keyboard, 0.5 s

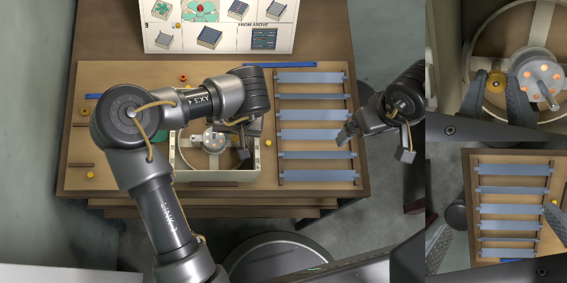R 328 789 278, 0 100 0, -97 0 -25, 110. L 69 973 336, 0 100 0, -99 0 13, 24. Base. Camera 1045, 1 95 31, 100 -1 0

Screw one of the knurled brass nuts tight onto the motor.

L> s1 e29 x24
